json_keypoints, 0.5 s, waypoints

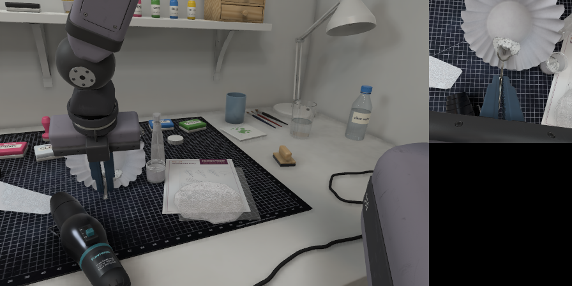R 570 -192 40, 26 -33 -91, -78 -63 1, 6. Camera 209 214 356, 30 -87 -40, -93 -35 5
{"arm": {"points": [539.0, -152.2, 149.1, 580.0, -183.5, 40.0, 559.6, -199.9, 40.2]}}

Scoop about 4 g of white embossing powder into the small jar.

{"arm": {"points": [523.6, -132.5, 133.0, 577.1, -185.1, 38.8, 561.4, -197.5, 38.9]}}
